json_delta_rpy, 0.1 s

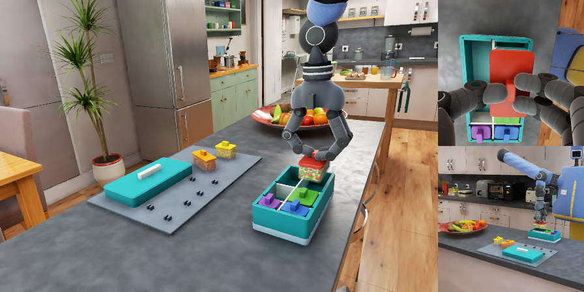R 515 2 123, -4 -1 -100, -97 -23 4, 5, tips 0 -15 158, 15 13 160, -15 13 160. Base. Camera 212 581 387, 69 -64 -34, -69 -72 -6

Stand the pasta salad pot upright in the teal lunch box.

{"arm": {"position": {"x": -0.2, "y": -0.4, "z": -1.7}, "rotation": {"roll": 0.0, "pitch": 0.0, "yaw": 0.3}, "grip": 0.00}}
